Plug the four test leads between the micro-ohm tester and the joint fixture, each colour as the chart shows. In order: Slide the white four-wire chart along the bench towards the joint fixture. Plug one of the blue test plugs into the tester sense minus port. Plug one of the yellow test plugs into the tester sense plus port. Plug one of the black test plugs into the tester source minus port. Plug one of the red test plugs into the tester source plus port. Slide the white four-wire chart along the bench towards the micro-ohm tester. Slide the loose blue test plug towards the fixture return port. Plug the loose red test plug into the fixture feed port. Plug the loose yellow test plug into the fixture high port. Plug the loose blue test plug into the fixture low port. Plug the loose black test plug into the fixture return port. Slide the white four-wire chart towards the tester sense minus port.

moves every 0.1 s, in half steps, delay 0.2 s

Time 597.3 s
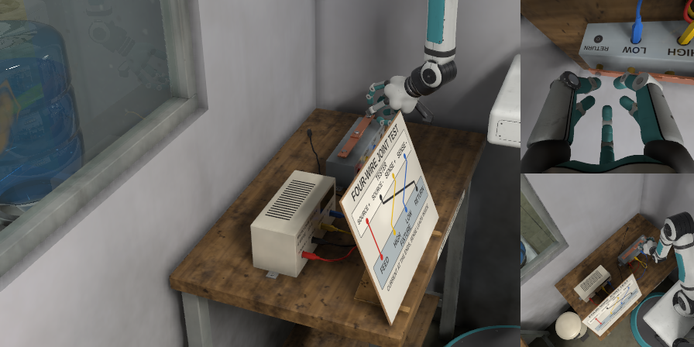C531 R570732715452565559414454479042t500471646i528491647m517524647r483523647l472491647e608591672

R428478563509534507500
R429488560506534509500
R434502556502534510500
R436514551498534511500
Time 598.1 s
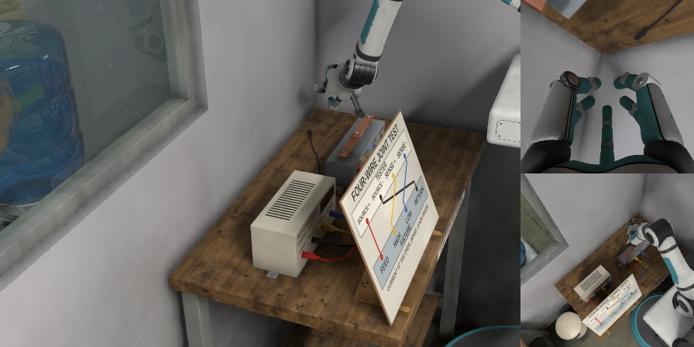C531 R541730741480557580419445519042t500471646i528491647m517524647r483523647l472491647e591602664

R455544533489528517500
R460544529488526518500
R465542525488522518500
R474536521489520517500
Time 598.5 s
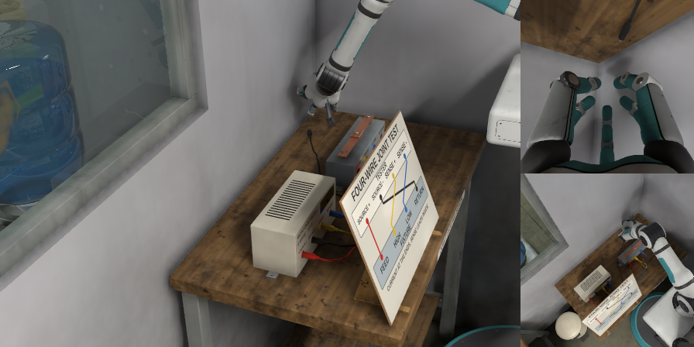C531 R529742749491562578435437543042t500471646i528491647m517524647r483523647l472491647e584620667

R482532515490516513500
R488528509491512510500
R497522503494508507500
R501514502495506504500
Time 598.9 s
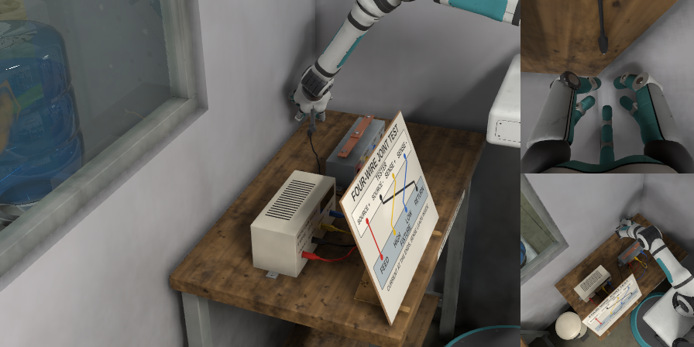C531 R525749753495567574446435554042t500471646i528491647m517524647r483523647l472491647e582628668

R503506501
hold
hold
hold
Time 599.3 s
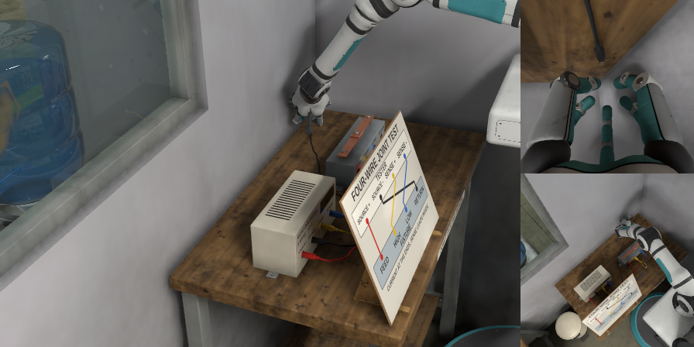C531 R525752753496569573450435558042t500471646i528491647m517524647r483523647l472491647e582632669

R505512496
R509528490
R510540487500498500500
R508542488
